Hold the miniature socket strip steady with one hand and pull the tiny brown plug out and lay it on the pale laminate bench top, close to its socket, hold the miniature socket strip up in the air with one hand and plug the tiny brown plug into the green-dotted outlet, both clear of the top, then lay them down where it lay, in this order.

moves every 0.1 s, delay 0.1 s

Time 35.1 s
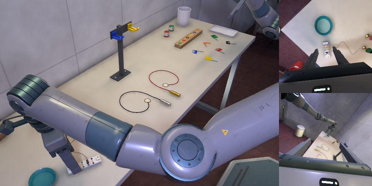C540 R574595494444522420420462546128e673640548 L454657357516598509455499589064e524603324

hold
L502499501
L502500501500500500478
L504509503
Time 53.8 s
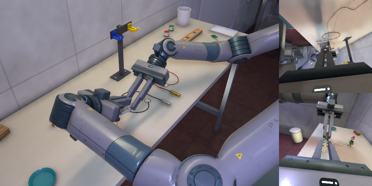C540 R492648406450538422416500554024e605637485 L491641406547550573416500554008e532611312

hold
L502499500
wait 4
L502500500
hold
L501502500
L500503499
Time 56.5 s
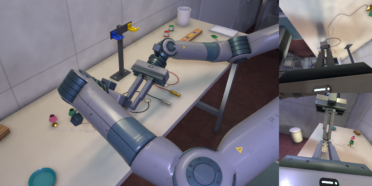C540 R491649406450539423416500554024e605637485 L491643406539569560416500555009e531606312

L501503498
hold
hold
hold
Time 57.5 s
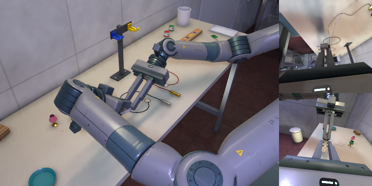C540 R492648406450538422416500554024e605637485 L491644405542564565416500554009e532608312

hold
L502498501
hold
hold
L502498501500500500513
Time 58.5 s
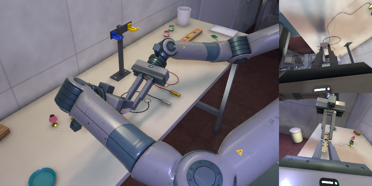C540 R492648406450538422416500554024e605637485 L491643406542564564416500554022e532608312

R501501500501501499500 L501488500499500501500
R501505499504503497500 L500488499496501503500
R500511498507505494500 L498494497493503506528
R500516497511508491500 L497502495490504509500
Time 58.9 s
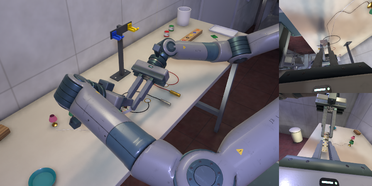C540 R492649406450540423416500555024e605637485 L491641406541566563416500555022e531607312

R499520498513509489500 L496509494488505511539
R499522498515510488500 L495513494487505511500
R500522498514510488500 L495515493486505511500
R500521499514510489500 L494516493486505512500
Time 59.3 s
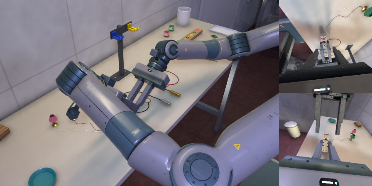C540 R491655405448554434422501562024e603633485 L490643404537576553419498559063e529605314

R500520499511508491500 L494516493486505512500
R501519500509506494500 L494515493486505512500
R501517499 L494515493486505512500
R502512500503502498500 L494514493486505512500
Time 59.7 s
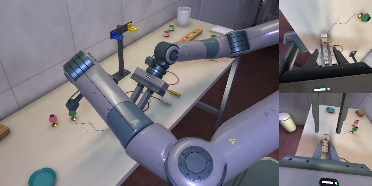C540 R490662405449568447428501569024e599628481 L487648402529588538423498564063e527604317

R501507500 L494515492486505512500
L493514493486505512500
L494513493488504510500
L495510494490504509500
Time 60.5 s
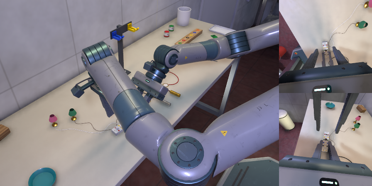C540 R490666405450570450429500571024e599628479 L483656398513598513429500570063e525604322

hold
R501499500500500500516 L504512503500501500478
R502498500 L506524505
R502491500 L506531505
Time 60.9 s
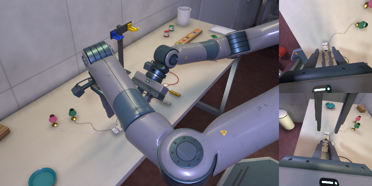C540 R490666405450570450429500571036e599628480 L483657398512598513429500570042e525605322

R504482500 L503527503
R512469498e499495506 L502520500
R521459494500500500530 L500512499
R532450489 L501506499
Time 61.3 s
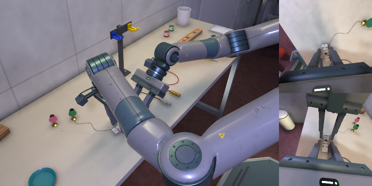C540 R491662405450570450429500571040e599627481 L484666399513598512430500571041e526608322

R538447486500500500540 L501502500500500501460
R536453486500500500540 L501500500500500501460
R529464488500500500528 L501499500500500500476
R518478493
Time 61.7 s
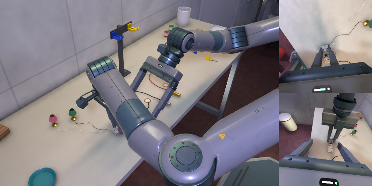C540 R502646401449570450429500571110e599626486 L484668399512598512430500571024e526609322

hold
hold
hold
R502498499
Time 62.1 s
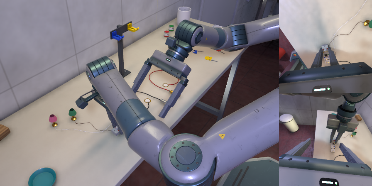C540 R506641399449570450430500571128e599624487 L484668399513598512429500571024e526609322

hold
L499495498
L496489494
L489484484500502501500
L481482472500505501500
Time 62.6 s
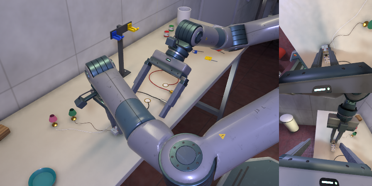C540 R506641399450570450429500571128e599624487 L483667398513598512430500571024e526608322

L472484460500508500500
L465490451500511500500
L461495447500513500500
L459499444499515500500
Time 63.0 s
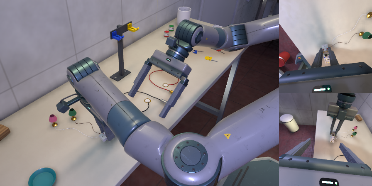C540 R506641399449570450429500571128e599624487 L474662385514598512436500577024e526604319

L459500443499516501500
L459501443499516501500
L465506450499513501500
L473512462
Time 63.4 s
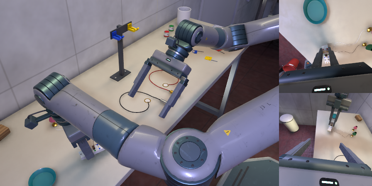C540 R506641399449570450429500571128e599624487 L461663367516598509450500587024e526602319

L484516476499504501500
L492513488
L498508495
hold
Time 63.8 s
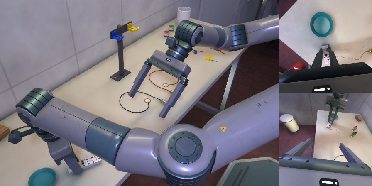C540 R506641399450570450429500571128e599624487 L455668359516598508455500589024e524602322

hold
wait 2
L501499500500500500516
hold
hold
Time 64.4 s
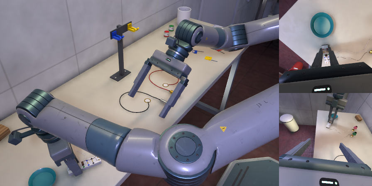C540 R506641399450570450429500571128e599624487 L455668359516598508455500589029e524602322

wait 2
L501493500
L501487499
L504477496
L509469492500500501530
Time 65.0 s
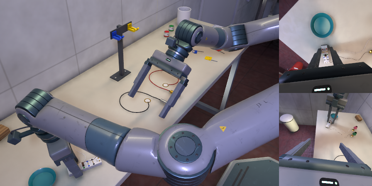C540 R506641399450570450429500571128e599624487 L455667358516598508455500589040e524602322

L517463487
L525459482500500500540
L530458479500500500540
L532459478500500499539
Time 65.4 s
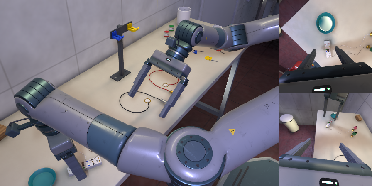C540 R506641399450570450429500571128e599624487 L459657355515599508455500589089e527597315

L528465481
L522472485
L514482492
hold
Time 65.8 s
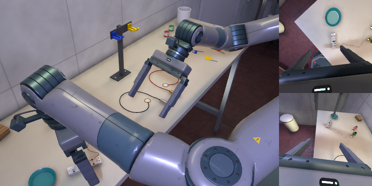C540 R506641399450570450429500571128e599624487 L467645349515599508455500589128e532591305

hold
hold
hold
hold
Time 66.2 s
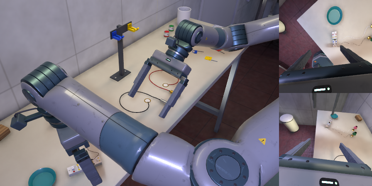C540 R506641399450570450429500571128e599624487 L469643348516598508455500589128e533590304

hold
hold
hold
hold
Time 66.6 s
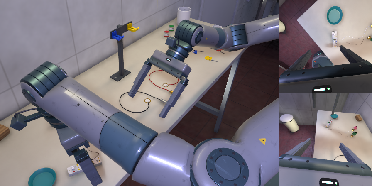C540 R506641399450570450429500571128e599624487 L469643348516598508455500589128e533591304

hold
hold
hold
hold
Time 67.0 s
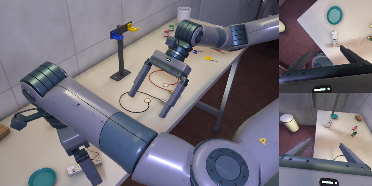C540 R506641399450570450429500571128e599624487 L469643348516598508455500589128e533591304

done
